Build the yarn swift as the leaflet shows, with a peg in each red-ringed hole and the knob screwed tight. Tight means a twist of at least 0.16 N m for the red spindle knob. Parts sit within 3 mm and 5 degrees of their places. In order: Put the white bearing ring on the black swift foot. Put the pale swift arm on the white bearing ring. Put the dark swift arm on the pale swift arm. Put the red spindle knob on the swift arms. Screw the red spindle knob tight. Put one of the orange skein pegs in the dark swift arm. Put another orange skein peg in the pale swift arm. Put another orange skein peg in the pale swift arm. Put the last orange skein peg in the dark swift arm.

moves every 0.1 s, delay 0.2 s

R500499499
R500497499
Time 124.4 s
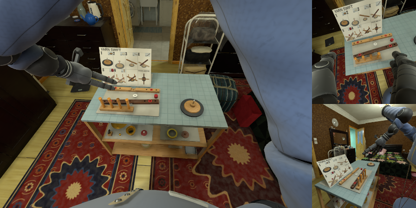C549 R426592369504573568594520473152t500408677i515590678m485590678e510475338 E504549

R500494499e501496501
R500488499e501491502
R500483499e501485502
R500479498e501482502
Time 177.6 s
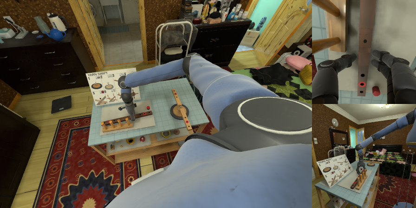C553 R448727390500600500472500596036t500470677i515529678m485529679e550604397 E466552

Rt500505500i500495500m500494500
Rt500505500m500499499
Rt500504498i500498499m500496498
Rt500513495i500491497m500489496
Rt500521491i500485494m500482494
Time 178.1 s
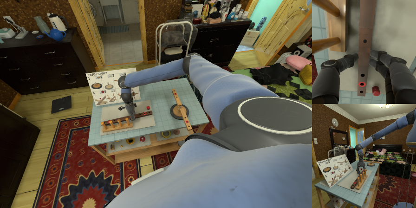C553 R448727390500600500472500596029t500474677i515525678m485525678e550604397 E466552

Rt500523490i500482494m500480493
Rt500522491i500483494
hold
hold
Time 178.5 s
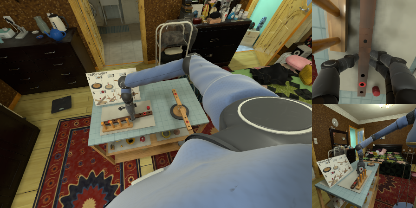C553 R448727390500600500472500596026t500476676i515524677m485524678e550604397 E466552

R500486499
R500473499
R500456500
R500446499e505474509
R502439500e506469510
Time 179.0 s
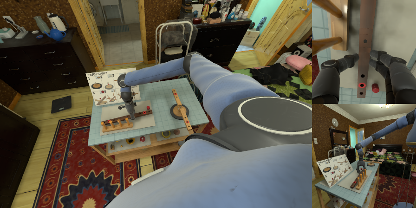C553 R449720390500600500472500596026t500476676i515524677m485524678e551600399 E466552

R506438500e509465510
R515443501e515458510
R526452502e524457508
R541469504e536454505
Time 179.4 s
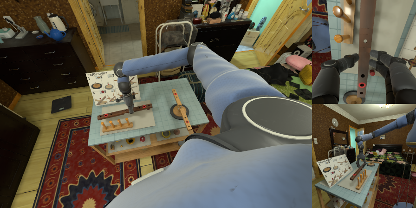C553 R450696390500600501472499596026t500476676i515524677m485524678e556585403 E466552

R554486505499499499500e544449502
R556496505499494499500e546456498
R549498504499488500500e543473494
R546498503499481500500
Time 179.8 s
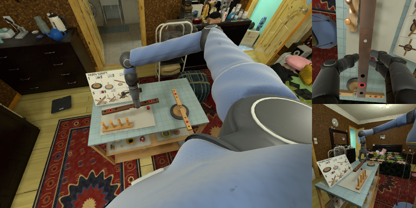C553 R468686393500600501471499596026t500476676i515524677m485524678e572566404 E466552

R547498504499478500500
R554498504499479500500
R559498504499484500500e559494478
R561498505500490501500e560492474
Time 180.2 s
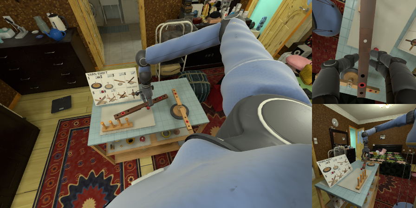C553 R488685395500600500446500584026t500476676i515524677m485524678e592561399 E466552

R561498505
R562499505499501500500
R561497506499505501500
R560497505499508501500
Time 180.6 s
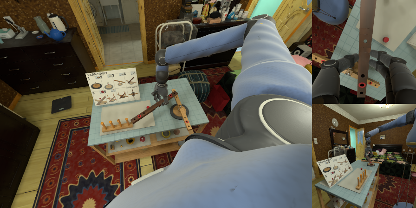C553 R517685398499600500437499577026t500476676i515524677m485524678e617559387 E466552

R561498505500511500500e552493461
R561498505500513500500e546492461
R560499505499514500500
R556509504499516500500
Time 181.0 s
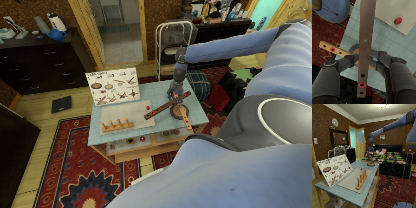C553 R538686401498600500446499584026t500476676i515524677m485524678e638557372 E466552

R547521503500517500500
R530532502500516500500
R514537501500513500500
R503531500500508500500
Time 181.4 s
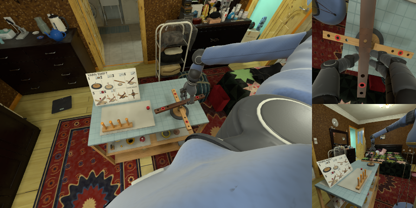C553 R560692404497600499467500594026t500476676i515524677m485524678e648557361 E466552

R501521499
R500510498
R500504497
hold
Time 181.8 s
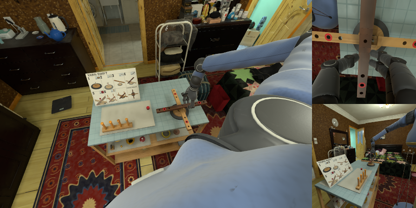C553 R563705404498600498477501597026t500476676i515524677m485524678e646559363 E466552

R499499499
R499499499
hold
hold
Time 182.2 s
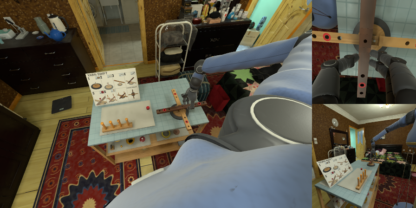C553 R562706404497600499477500597026t500476676i515524677m485524678e645559364 E466552

hold
R499498499500501501500
hold
R500498499
hold
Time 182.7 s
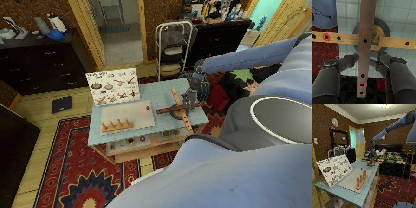C553 R562706404497600499477500597026t500476676i515524677m485524678e646559364 E466552

hold
R498498503501500500500
R497498509501500499500
R497499513501500499500
R497501513501501499500
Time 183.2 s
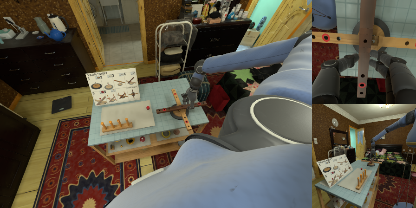C553 R562706405497600500477500597026t500476676i515524677m485524678e645560365 E466552

R498502509501501499500
R498502504501500499500
hold
hold
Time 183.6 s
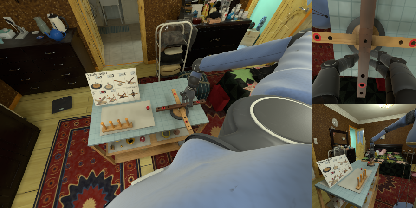C553 R561707410499600500478499598026t500476676i515524677m485524678e642561367 E466552

hold
R500499499
R500501499
R500502499500501501500
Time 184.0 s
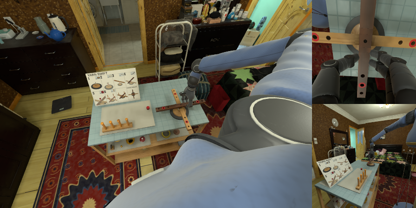C553 R561708410499600501478499597026t500476676i515524677m485524678e642561367 E466552

R500503499
R500503499
R499504499
R499504499500500500500
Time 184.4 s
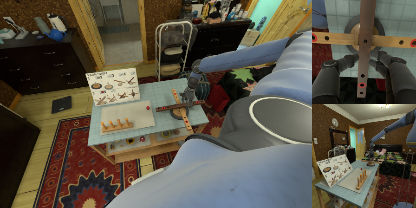C553 R561709411498600501479499598026t500476676i515524677m485524678e642561368 E466552

R499504499
R500504499
R500504499500500500500
R500504499
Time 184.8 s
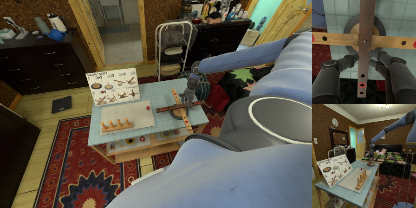C553 R561712411499600501478499598026t500476676i515524677m485524678e640562369 E466552

R500505499
R500504499
R499501499
R499498499500500500500
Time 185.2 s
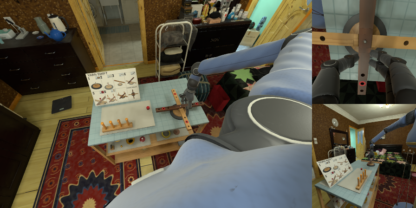C553 R561714411498600500478499598026t500476676i515524677m485524678e640563370 E466552

hold
hold
Rt500513496i500491497m500490497
Rt500501500i500499500m500499500
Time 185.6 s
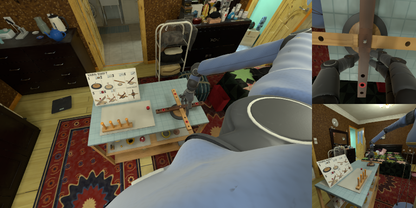C553 R561715411499600500478500598026t500476676i515524677m485524678e639563369 E466552

Rt500499500i500501500m500501500
R500499498t500498500i500503500m500503500
R500499498t500497499i500504500m500504500
Rt500495500i500505500m500505500
